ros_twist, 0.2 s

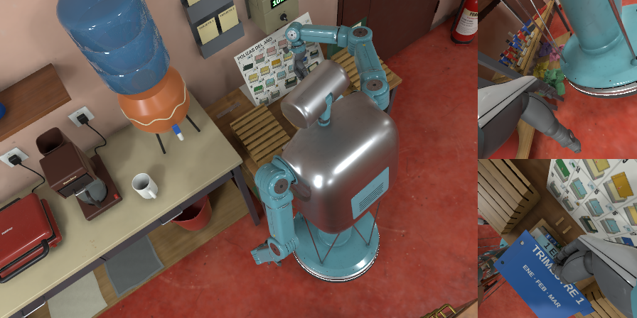R 449 -261 899, -89 10 -44, 45 9 -89, 0, tips 18 52 118, 21 63 127, 4 61 126. L 104 322 407, -8 12 -99, -57 81 14, 96, tips 15 12 123, 21 -106 124, 4 -106 125. Base. Camera -408 524 2327, 46 -18 -87, -62 -77 -17

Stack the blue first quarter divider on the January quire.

right_twist: {linear: {x: -0.001, y: 0.011, z: -0.064}, angular: {x: 0.05, y: 0.01, z: -0.01}}
right_gripper: {position: 0.000}
right_thumb: {thumb_x: 0.000, thumb_y: 0.000, thumb_z: 0.000}
right_index: {index_x: 0.000, index_y: 0.000, index_z: 0.000}
right_middle: {middle_x: 0.000, middle_y: 0.000, middle_z: 0.000}
left_twist: {linear: {x: 0.000, y: 0.000, z: 0.000}, angular: {x: 0.00, y: 0.00, z: 0.00}}
left_gripper: {position: 0.096}
left_thumb: {thumb_x: 0.000, thumb_y: 0.000, thumb_z: 0.000}
left_index: {index_x: 0.000, index_y: 0.000, index_z: 0.000}
left_middle: {middle_x: 0.000, middle_y: 0.000, middle_z: 0.000}
cmd_vel: {linear: {x: 0.000, y: 0.000}, angular: {z: 0.00}}
